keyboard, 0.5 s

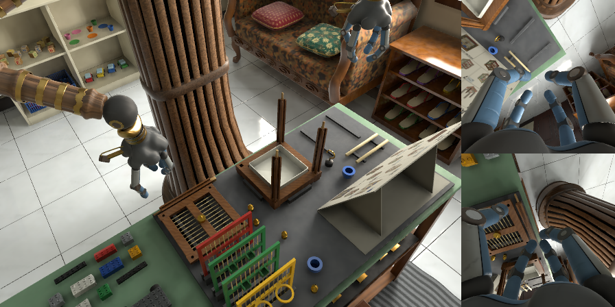R -280 798 692, 8 98 19, 41 -21 89, 87, tips 0 -89 179, 17 0 179, 0 17 179, -17 0 179. L 378 631 1002, 0 100 0, -66 0 76, 46, tips 0 33 179, 33 0 179, 0 -32 178, -33 0 179. Base. Camera 973, -5 73 68, 100 7 0

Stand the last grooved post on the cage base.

R> d6 f53 w11
